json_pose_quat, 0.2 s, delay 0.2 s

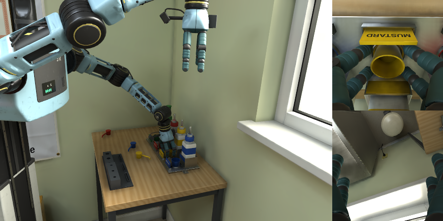R 577 -114 561, 0 0 -100, 0 100 0, 112, tips 19 -66 131, 19 66 131, -19 66 131, -19 -66 131. L 500 383 32, 16 7 -98, -41 91 0, 39, tips 19 28 131, 19 -27 131, -19 -28 131, -19 27 131. Base. Camera 553 -787 642, -6 95 -31, 100 7 4
{"right": {"position": [0.577, -0.114, 0.561], "rotation": [0.001, 0.000, -1.000, 0.001], "gripper": 0.112, "thumb": [0.019, -0.066, 0.131], "index": [0.019, 0.066, 0.131], "middle": [-0.019, 0.066, 0.131], "ring": [-0.019, -0.066, 0.131]}, "left": {"position": [0.500, 0.383, 0.032], "rotation": [0.088, -0.207, 0.974, 0.018], "gripper": 0.039, "thumb": [0.019, 0.028, 0.131], "index": [0.019, -0.027, 0.131], "middle": [-0.019, -0.028, 0.131], "ring": [-0.019, 0.027, 0.131]}, "base": [0.000, 0.000, 0.000]}

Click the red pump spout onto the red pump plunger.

{"left": {"position": [0.479, 0.397, 0.078], "rotation": [0.098, -0.058, 0.994, 0.007], "gripper": 0.044, "thumb": [0.019, 0.030, 0.131], "index": [0.019, -0.030, 0.131], "middle": [-0.019, -0.030, 0.131], "ring": [-0.019, 0.030, 0.131]}}
